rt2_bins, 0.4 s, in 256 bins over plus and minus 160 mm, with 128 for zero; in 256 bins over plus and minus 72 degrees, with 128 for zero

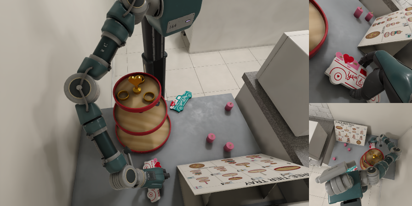R 498 -347 792, 0 1 -100, 31 95 1, 64, tips 15 5 124, 24 84 125, 6 84 125, -10 40 59, -21 40 54. Base. Camera 641 -406 1579, -51 27 -81, 50 87 -3

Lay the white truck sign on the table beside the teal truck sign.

0 125 131 135 128 128 128 125 128 128 128 128 128 128 128 128 128 128 129 126 128 129 126 128 128 128
